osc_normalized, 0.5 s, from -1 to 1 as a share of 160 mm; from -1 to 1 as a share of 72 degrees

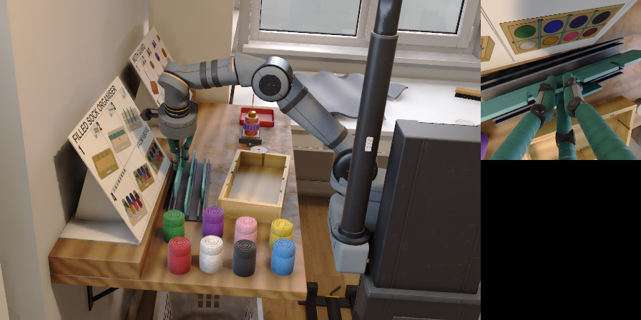R 264 606 102, 33 2 -94, 80 52 29, 12. Base. Camera -1170 422 839, 90 1 -45, 4 -100 6

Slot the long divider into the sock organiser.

[0.046, -0.674, 0.090, 0.001, 0.000, -0.061, 0.91, 0.000, 0.000, 0.000]
